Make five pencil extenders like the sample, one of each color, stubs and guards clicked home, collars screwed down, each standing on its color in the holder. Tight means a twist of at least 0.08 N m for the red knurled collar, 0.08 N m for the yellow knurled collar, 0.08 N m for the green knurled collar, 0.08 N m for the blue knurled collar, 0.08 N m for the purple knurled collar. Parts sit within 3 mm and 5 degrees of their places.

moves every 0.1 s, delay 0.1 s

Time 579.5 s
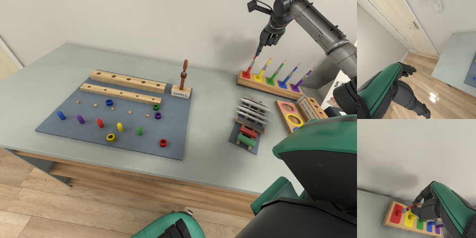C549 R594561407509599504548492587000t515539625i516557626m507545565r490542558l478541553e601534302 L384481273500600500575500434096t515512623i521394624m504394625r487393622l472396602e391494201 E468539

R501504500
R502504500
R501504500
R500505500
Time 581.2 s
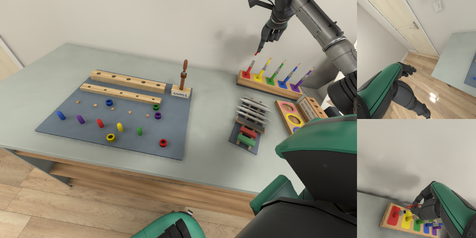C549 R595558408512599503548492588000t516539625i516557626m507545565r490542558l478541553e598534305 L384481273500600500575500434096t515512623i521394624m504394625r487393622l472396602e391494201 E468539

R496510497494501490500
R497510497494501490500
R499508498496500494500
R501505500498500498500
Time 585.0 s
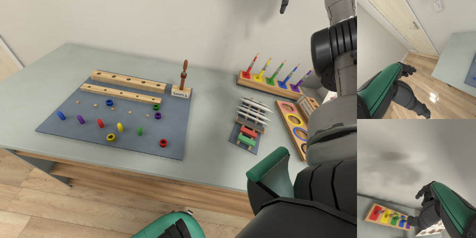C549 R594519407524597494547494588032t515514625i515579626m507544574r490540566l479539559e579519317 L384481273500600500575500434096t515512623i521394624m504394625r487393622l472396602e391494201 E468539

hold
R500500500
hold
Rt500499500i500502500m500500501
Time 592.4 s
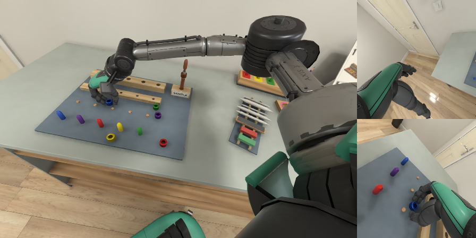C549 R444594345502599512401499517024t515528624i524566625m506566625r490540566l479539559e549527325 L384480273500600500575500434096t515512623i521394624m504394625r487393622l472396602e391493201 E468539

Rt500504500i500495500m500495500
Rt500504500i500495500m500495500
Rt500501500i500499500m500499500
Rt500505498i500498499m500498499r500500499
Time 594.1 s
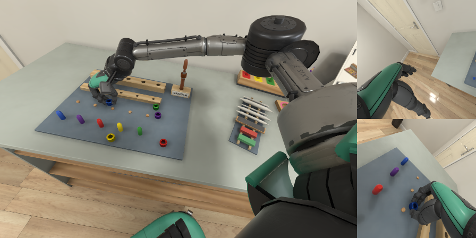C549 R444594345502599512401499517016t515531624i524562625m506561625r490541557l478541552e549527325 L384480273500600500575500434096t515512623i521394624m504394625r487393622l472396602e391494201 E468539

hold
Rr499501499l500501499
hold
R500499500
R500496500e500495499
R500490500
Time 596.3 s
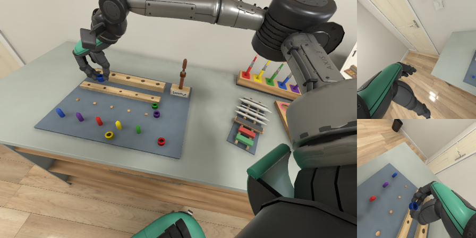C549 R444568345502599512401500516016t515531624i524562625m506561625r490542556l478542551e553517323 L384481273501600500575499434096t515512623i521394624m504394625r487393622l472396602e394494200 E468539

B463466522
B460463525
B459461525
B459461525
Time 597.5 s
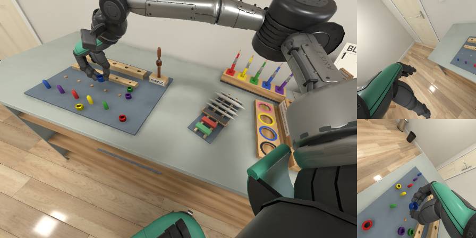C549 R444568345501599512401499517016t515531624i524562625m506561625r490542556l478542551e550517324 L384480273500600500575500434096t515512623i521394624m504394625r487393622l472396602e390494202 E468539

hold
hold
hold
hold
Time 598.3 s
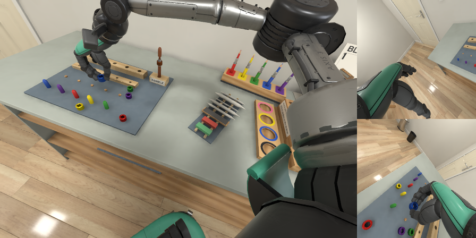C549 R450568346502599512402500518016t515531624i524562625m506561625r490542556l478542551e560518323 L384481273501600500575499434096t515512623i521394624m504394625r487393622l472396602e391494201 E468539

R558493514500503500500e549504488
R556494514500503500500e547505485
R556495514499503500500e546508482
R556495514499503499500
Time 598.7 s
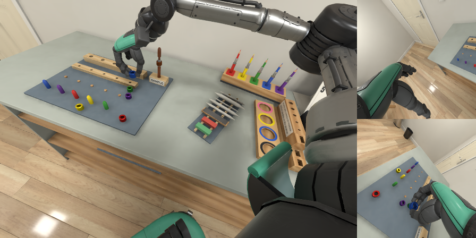C549 R473565352501599513403498523016t515531624i524562625m506561625r490542556l478542551e580521317 L384481273500600500575500434096t515512623i521394624m504394625r487393622l472396602e391494201 E468539

R557494514499504499500
R557494514500504499500t500510497r500501500
R557494514500503500500
R556494514500503500500
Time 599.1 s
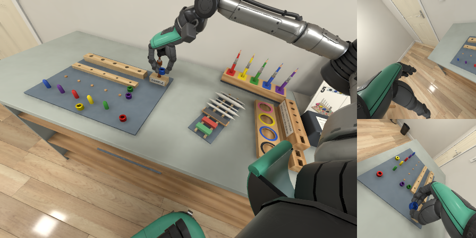C549 R497563358502599513404499528015t515531624i524562625m506561625r490543556l478542551e595526307 L384481273500600500575499434096t515512623i521394624m504394625r487393622l472396602e391494201 E468539

R556495514499503499500
R556495515499503499500
R556495515500503499500
R556495514500504500500
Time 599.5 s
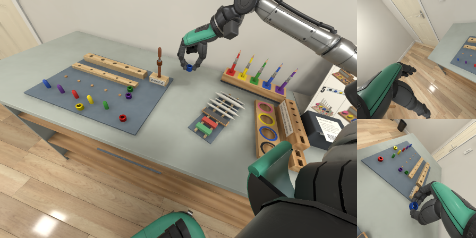C549 R521561364502599512405499532015t514532624i524562625m506561625r490543556l478542551e605531297 L384481273501600500575499434096t515512623i521394624m504394625r487393622l472396602e391494201 E468539

R556495514500504500500
R556495514500503499500
R555495514500503499500e508507487
R555495514499503500500e505507490
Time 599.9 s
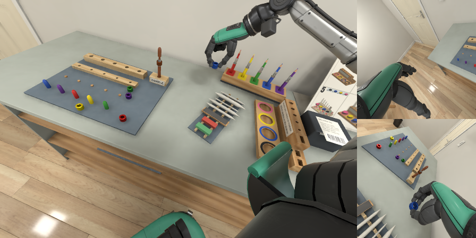C549 R545559370503599512407498536015t514532624i524562625m506561625r490543556l478542551e610534289 L384481273500600500575500434096t515512623i521394624m504394625r487393622l472396602e391494201 E468539

R556495514499504500500e504506492
R555494514500504499500e502502495
R555495514500503499500e501500498
R555495514500503499500t502509498i499494498e499498501
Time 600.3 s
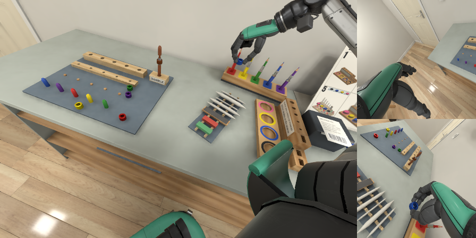C549 R568556376504599512409498541015t514532624i524562625m506561625r490543556l478542551e612534287 L385480273500600500575500434096t515512623i521394624m504394625r487393622l472396602e391493201 E468539

R555496514500503499500e497497504
R555496515500503499500e495495508
R555496515500504500500
R556496515500504500500
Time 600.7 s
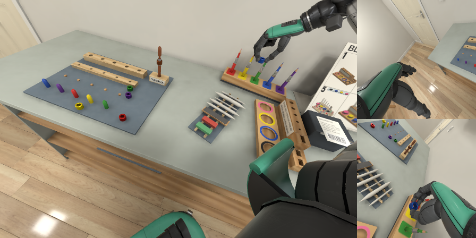C549 R592555382504599512411498545015t514531624i524561625m506561625r490543556l478542551e610533290 L384480273500600500575500434096t515512623i521394624m504394625r487393622l472396602e391493201 E468539

R554497514500503499500
R544500512500503498500
R531501509500503498500
R517501505
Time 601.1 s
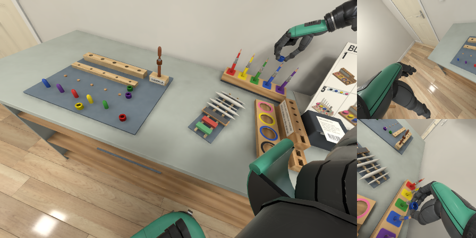C549 R612554387504599511413498549015t514531624i524561625m506561625r490543556l478542551e603527300 L384480273500600500575500434096t515512623i521394624m504394625r487393622l472396602e391493201 E468539

R505499502500501499500
hold
hold
R500500500
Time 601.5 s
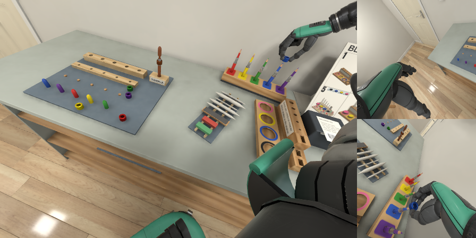C549 R615554388505599511414498551015t514531624i524561625m506561625r490543556l478542551e602527301 L384480273500600500575500434096t515512623i521394624m504394625r487393622l472396602e391493201 E468539

hold
R501500500
hold
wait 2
R502501500499500500500
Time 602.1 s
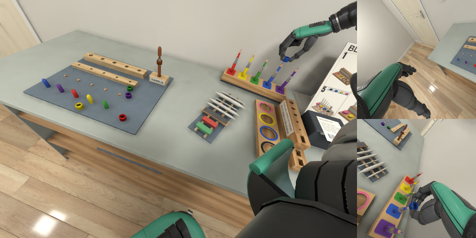C549 R615554388505599511414499551015t514531624i524561625m506561625r490543556l478542551e601527301 L384480273500600500575500434096t515512623i521394624m504394625r487393622l472396602e391493201 E468539

R503503500497500500500
R502508500
R500513500
R501518499
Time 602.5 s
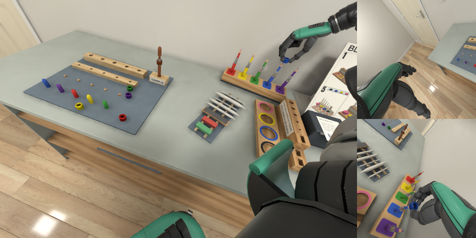C549 R616557388505600509414500551015t514531624i524561625m506561625r490543556l478542551e600526303 L384480273500600500575500434096t515512623i521394624m504394625r487393622l472396602e391493201 E468539

R500519499
R500516500
R500511500t503510497m501496498
R500506500
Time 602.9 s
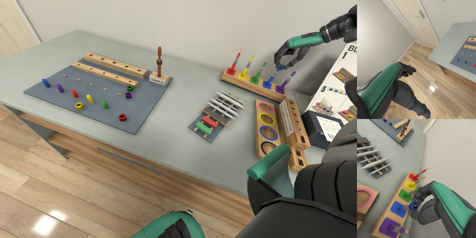C549 R616564388505600508414500551015t514531624i524561625m506561625r490543556l478542551e602529301 L384480273500600500575500434096t515512623i521394624m504394625r487393622l472396602e391493201 E468539

R500503501
R500503502
R499504502
R499505501
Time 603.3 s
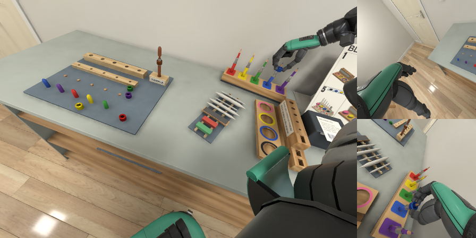C549 R616566389505600509414500551015t516531624i524561625m507561625r490543556l478542551e601529301 L384480273500600500575500434096t515512623i521394624m504394625r487393622l472396602e391493201 E468539

R500504499
hold
hold
hold
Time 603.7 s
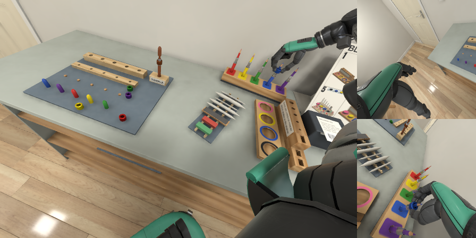C549 R616568388505600509414500551015t516531624i524561625m507561625r490543556l478542551e602530301 L384480273500600500575500434096t515512623i521394624m504394625r487393622l472396602e391493201 E468539

R500506500
R500511499
R501510499
R501506499
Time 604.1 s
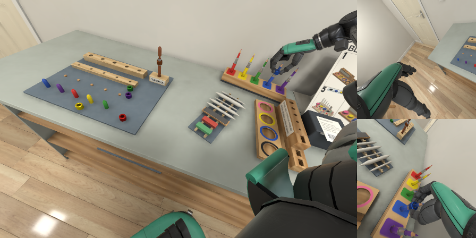C549 R616571388505600508414500551015t516531624i524561625m507561625r490543556l478542551e603531300 L384480273500600500575500434096t515512623i521394624m504394625r487393622l472396602e391493201 E468539

hold
hold
hold
hold
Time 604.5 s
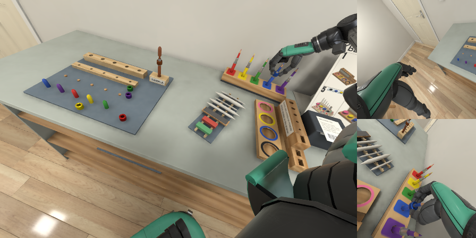C549 R616571388505600509414500551015t516531624i524561625m507561625r490543556l478542551e603531300 L384480273500600500575500434096t515512623i521394624m504394625r487393622l472396602e391493201 E468539

R500500500500501500500t501511497i498494498
R500501501500505500500
R500501501500518500500
R500501500500532500500
R500501499500540500500
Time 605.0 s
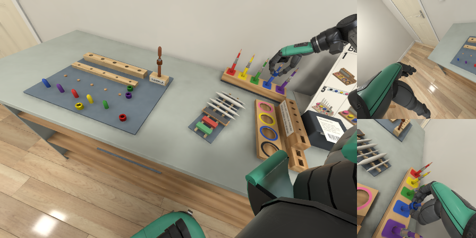C549 R616571389506600507424500565015t515531624i523561625m507561625r490543556l478542551e609532291 L384480273501600500575499434096t515512623i521394624m504394625r487393622l472396602e391493201 E468539

R500501500500545500500e519506467
R500501501500548499500
R499501501501550499500
R499501501501551499500
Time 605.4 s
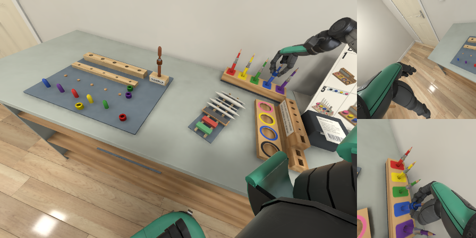C549 R616571388509600501479501598015t515531624i523561625m507561625r490543556l478542551e615533281 L384480273500600500575499434096t515512623i521394624m504394625r487393622l472396602e391493202 E468539

R500500502501553500500
R501500502500556500500
R501500502500558499500
R501499502500559498500
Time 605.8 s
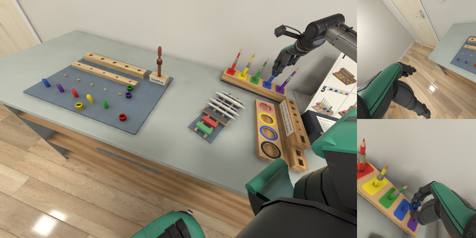C549 R616571389506600494553502584015t515531624i523561625m507561625r490543556l478542551e611531288 L384480273500600500575500434096t515512623i521394624m504394625r487393622l472396602e391493202 E468539

R501499502500559498500
R502499502500559499500e463499547
R501499501500546499500
R500498500500524499500
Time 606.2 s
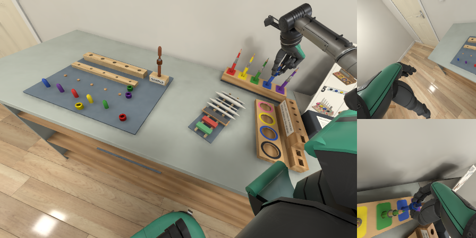C549 R616572389499600491598502518016t514531624i523561625m507561625r490543556l478542551e599531304 L384480273500600500575500434096t515512623i521394624m504394625r487393622l472396602e391493201 E468539

hold
hold
hold
R500499500500499499500t502506499i500497500m500498500
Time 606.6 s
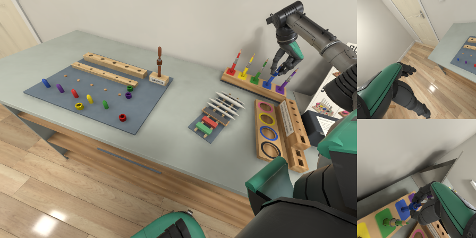C549 R616572389498600491600502506016t514531624i523561625m507561625r490543556l478542551e597531306 L384480273500600500575500434096t515512623i521394624m504394625r487393622l472396602e391494201 E468539

R500499500500494499500t499500500i500499500m500499500
R500499500499475500500t500499500i500501500m500501500
R500500500499455500500t500498500i499502500m500502500
R500500499499444500500t500499500i500503500 L501499499
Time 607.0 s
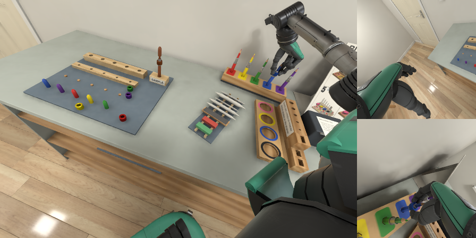C549 R616572389502600491596501530019t514529624i523562625m507562625r490543556l478542551e604532298 L384481273501600500575499434096t515512623i521394624m504394625r487393622l472396602e391493201 E468539

R499501498499442500500i500502500m500502500
R499501497499442500500e524503461
R498500498500442501500m500502500r500499502l500499502
R499500498501444501500t501500500i500501500r500499504
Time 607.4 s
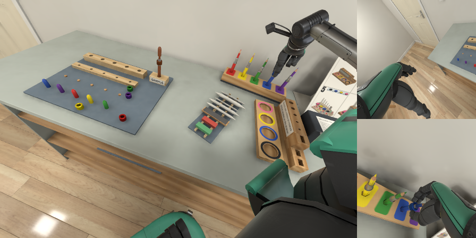C549 R616572389510599494542501591022t514528625i523564625m507564625r490543556l478542551e613532283 L384480273500600500575499434096t515512623i521394624m504394625r487393622l472396602e391493202 E468539

R500500498501447501500r501497505l501498505
R501500498501449501500i501502500r500499506l501497504
R501499499501449501500r500500504l501498505
R501499500501451501500r500501503l500499504
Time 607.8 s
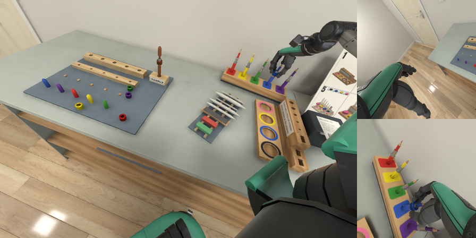C549 R616572388511599504468500595023t515528624i523565625m507566625r490540562l478539556e614533282 L385480273500600500575500434096t515512623i521394624m504394625r487393622l472396602e391493202 E468539

R501499500501454501500r500500502
R501499500501457500500r500500502
R500499500501469500500
R499499500500485500500r500499501
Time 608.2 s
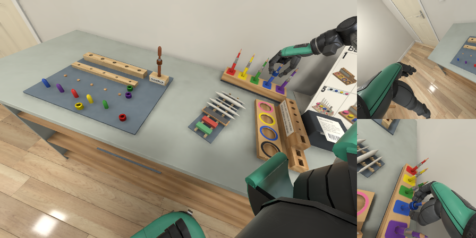C549 R616572388507599512418499557023t515528624i524566625m507566625r490541565l478539559e606532295 L385480273500600500575500434096t515512623i521394624m504394625r487393622l472396602e391493201 E468539

Rr500499501
hold
Rt500501500m499499500
R500500499500501500500t500505500i500496500m499495500
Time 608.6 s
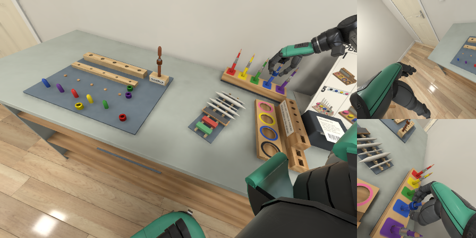C549 R616572388506599512414499551023t515528624i524566625m507566625r490540566l478539559e605531297 L384480273500600500575500434096t515512623i521394624m504394625r487393622l472396602e391493201 E468539

R499499498500502500500
R499499498500514500500t500505500i500496500m500495500
R499500499500531500500t500500499i500495500m500500499
R500500499500543500500t501505499i499499500m500497499l501500500e523507462
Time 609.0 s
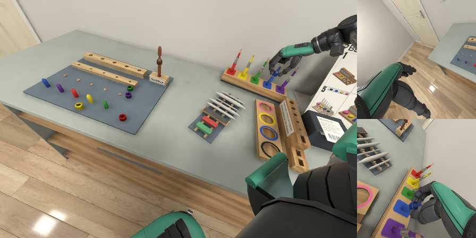C549 R616571388508599511422500562017t514530625i524563625m506562626r490540566l478539559e610532289 L384480273500600500575499434096t515512623i521394624m504394625r487393622l472396602e391493201 E468539

R499499500500548500500t502510497i499498499m500496498r500501498l501501498
R499499501501550500500t502513496i499497498m500493497r500500497
R499499501501550499500i499495498l501500497e506498487
R500499501501551499500t501510497m500492497r500500497l501500498
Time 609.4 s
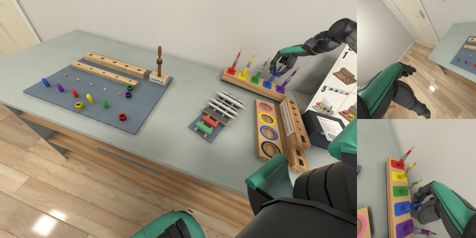C549 R616571388512599502480500598015t515533624i524563625m506563626r490540564l479540557e615533279 L385480273500600500575500434096t515512623i521394624m504394625r487393622l472396602e391493201 E468539

R500498502501553499500r500500497l500500498
R501499502500555499500r500500497l500500498
R501498502500557499500r500500497l500500498
R502498502500559499500
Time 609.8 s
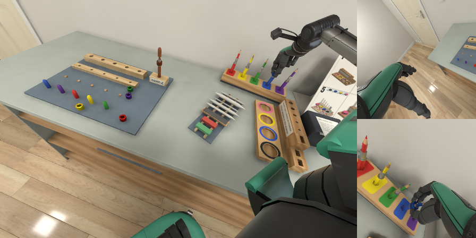C549 R615572388509599493553501585015t516533624i524562625m506562626r490540561l479540555e611532288 L384481273500600500575500434096t515512623i521394624m504394625r487393622l472396602e391494201 E468539

R502498502500559499500r500501497l500501498
R502497501500559499500
R501497499499546499500
R500498499499524499500i499497499m500494498r499501498l500501498
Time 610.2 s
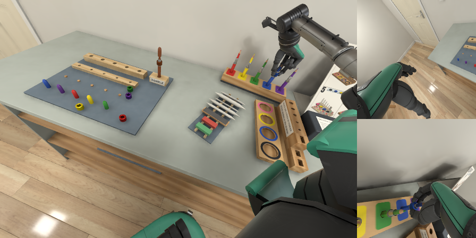C549 R616572389501599489598501517015t515532624i524561625m506561625r490541558l479540553e597532306 L384481273500600500575500434096t515512623i521394624m504394625r487393622l472396602e391494201 E468539

hold
hold
Rt500511497r500502499l500501500
hold
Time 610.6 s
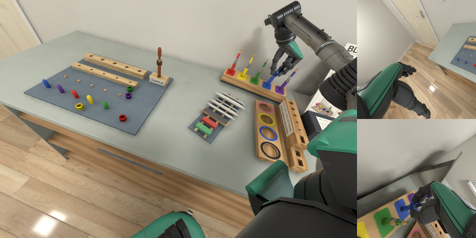C549 R615572389499599488600501505015t515532624i524562625m506561626r490542556l478541551e595532308 L384481273500600500575500434096t515512623i521394624m504394625r487393622l472396602e391494201 E468539

Rt500508498i500497499m500496498r500501500
R500499499500499500500t500503499i500499499m500498499r500499500
R500499499500494500500t500499500i500501500m500501500l500499500
R500500500500475500500t500498500i500502500m500501500
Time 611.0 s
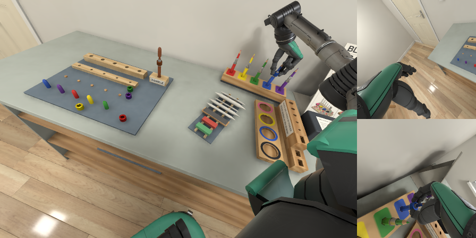C549 R615572389500599488600501507016t515531624i524562625m506562626r490542556l478542551e596532307 L384481273500600500575499434096t515512623i521394624m504394625r487393622l472396602e391494201 E468539

R499500499500455500500t500498500i500502500m500502500
R499500497500444500500t500498500i500503500m500502500
R499499497500441501500i500501500m500502500e534500453
R499500498501441501500m500503500r500499502l501500501
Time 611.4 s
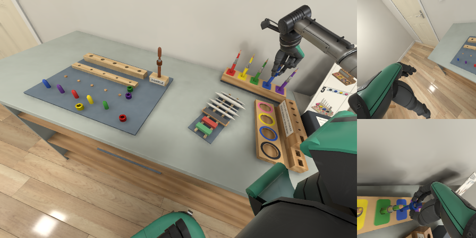C549 R615572388509599490576500565021t515529624i524565625m506564626r490542556l478541551e610532290 L384481273500600500575499434096t515512623i521394624m504394625r487393622l472396602e391494202 E468539

R499501498501442501500r500499504l500500503e519505464
R499499498501445501500l501499503
R500499498501447501500l500499502
R501500498501449501500i500501500m500500499r500500502l500500502
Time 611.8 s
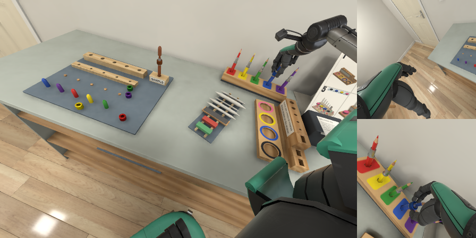C549 R615571388513599500504499600023t515528624i524565625m506567626r490541560l478541554e615532279 L385480273500600500575500434096t515512623i521394624m504394625r487393622l472396602e391493201 E468539

R502500498500449501500l500500502
R501499500500451501500r500500502
R501498500501454502500r500500502l500500502
R501498500500457502500m500499500r500500502
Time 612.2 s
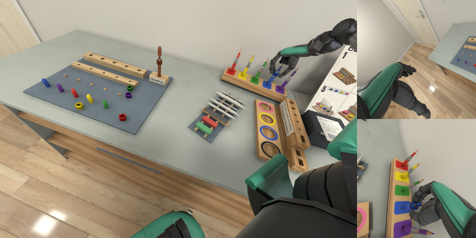C549 R616571388510599509438499578023t515528624i524566625m506567625r490541562l478540556e612533287 L385480273500600500575500434096t515512623i521394624m504394625r487393622l472396602e391493201 E468539

R501498500500469501500r500500502
R499499500500485500500r500500502l501500501
Rr500500502l501500501
Rr500500502
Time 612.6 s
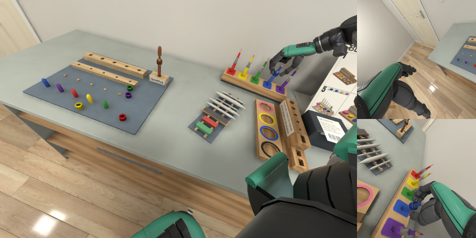C549 R616571387505599513414498551023t515528624i524566625m506566625r490541564l478540557e606531295 L385480273500600500575499434096t515512623i521394624m504394625r487393622l472396602e391493201 E468539

R500500499500500500500l500499501
R500500500
Rt500504500i500498500m500496500l501499502
R499501501500502500500t500505500i500497500l501499501
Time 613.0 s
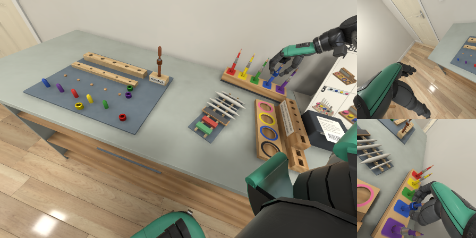C549 R616571388505599513414498551023t515528624i524566625m506566625r490541566l478540559e606531296 L385480273500600500575500434096t515512623i521394624m504394625r487393622l472396602e391493201 E468539

R499502501500509500500m500495500
R499503501500526500500t500499500i500497501m500501500
R499501501500540500500i500499501m500501500e524507462
R499500500500546500500t501505499i499500500m500498499
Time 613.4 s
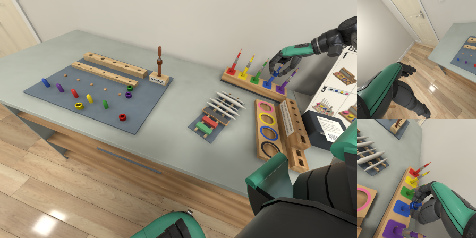C549 R616572388508599510429499571018t515530625i524563626m506563625r490541566l479539559e612533286 L385480273500600500575499434096t515512623i521394624m504394625r487393622l472396602e391493201 E468539

R498499501501548500500t501510497i499498498m500495498r500500498l500501498
R498499501500549499500t501513497i499496498m500493498r500500497l501500497
R499499502500550499500i499495498e501497498
R499499502501551500500r500500497l501500497
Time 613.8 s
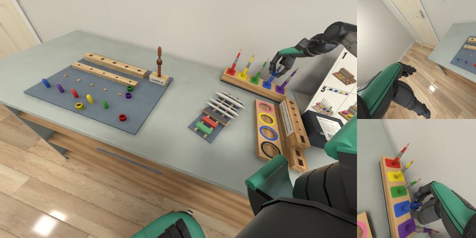C549 R615572388512599501491500600016t515532624i524563625m507563625r490541564l479539557e615532280 L384480273500600500575500434096t515512623i521394624m504394625r487393622l472396602e391493202 E468539

R500499502501554500500r500500497
R500498503500557499500l500500498
R501498503500558499500r500500497l500500498
R501498502500559499500
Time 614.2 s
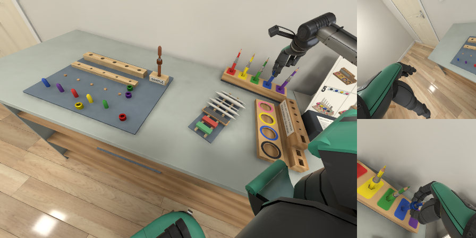C549 R615572388509599493564500577016t515532624i523563625m507562625r490540561l479539555e610531290 L385480273500600500575500434096t515512623i521394624m504394625r487393622l472396602e391493202 E468539

R501499502499559499500i500497499r500501497l500501498
R501499501499553499500e458498548
R500498500499533499500
R500498499i500498500m499494497r499501498l500501499
